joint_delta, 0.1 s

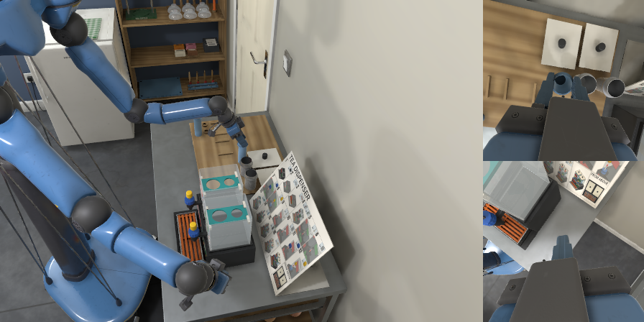R joints 23 44 48 35 -91 -87, 684 -332 199, 24 52 -82, 91 -42 0, 0. L joints 9 21 82 -5 -74 12, 655 326 150, 44 16 -88, 35 -94 0, 35. Torso joints 780. Base. Camera 785 -861 1194, -8 71 -70, 99 14 3

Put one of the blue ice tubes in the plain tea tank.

R500500500500500500501 L492492593498414499495 B500500500
